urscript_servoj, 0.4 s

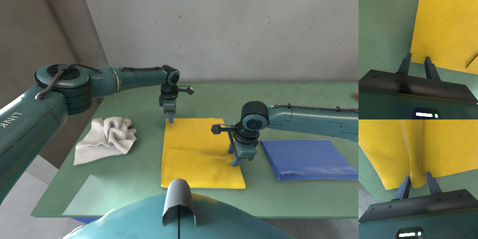R joints 80 53 -98 120 77 -80 -20, 374 -197 827, 0 -1 -100, 100 -1 0, 42. L joints 90 4 -111 52 103 -74 -44, 574 36 835, 0 0 -100, -100 0 0, 35. Torso joints 356. Base. Head 0 45. Camera 110 0 1286, 71 0 -71, 0 -100 0
servoj([1.3982, 0.9180, -1.7041, 2.0971, 1.3361, -1.3988, -0.3486]) # right
rq_move(157) # right
servoj([1.5672, 0.0716, -1.9300, 0.9128, 1.7945, -1.2862, -0.7655]) # left
rq_move(174) # left
set_torso([0.356])
set_base([0.000, 0.000, 0.0000])
set_head([-0.0011, 0.7870])

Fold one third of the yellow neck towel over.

servoj([1.3982, 0.9165, -1.7033, 2.0936, 1.3371, -1.3988, -0.3508]) # right
rq_move(192) # right
set_head([-0.0011, 0.7858])
